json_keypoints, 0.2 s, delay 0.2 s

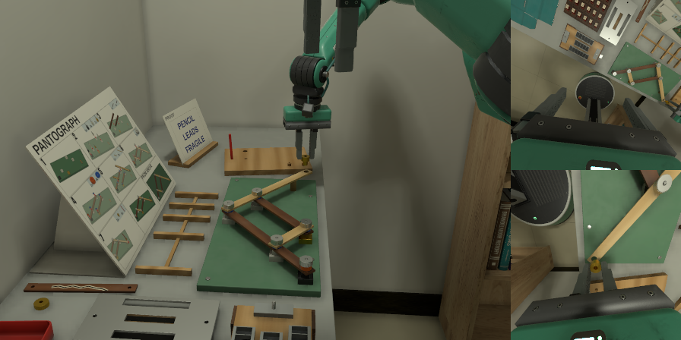R 343 -452 881, 0 -1 -100, 99 -12 0, 21. L 493 73 1237, 0 0 -100, 0 -100 0, 110. Base. Camera 723 698 1361, -20 -90 -40, -98 21 0
{"right": {"points": [342.7, -450.9, 1000.9, 322.5, -449.6, 880.9, 363.1, -454.7, 880.9]}, "left": {"points": [493.4, 72.8, 1357.1, 493.1, 8.1, 1236.9, 493.1, 138.1, 1237.2]}, "base": [0.0, 0.0, 0.000]}

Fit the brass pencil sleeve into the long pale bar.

{"right": {"points": [339.3, -451.0, 991.2, 329.4, -451.1, 871.2, 349.2, -453.6, 871.2]}, "base": [-0.1, -0.1, 0.000]}
